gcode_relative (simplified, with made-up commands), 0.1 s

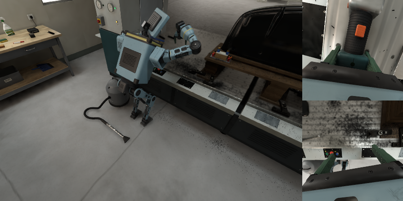R 438 -250 372, 31 0 -95, 21 -97 7, 110. L 505 355 36, 0 26 -97, 100 1 0, 70. Base. Camera -1040 -1022 1046, 56 45 -70, 63 -77 1

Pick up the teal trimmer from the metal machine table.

T2 G91 G1 X-0.5 Y-1.3 Z19.6 A-0.2 B-0.2 C-0.5 S60.1
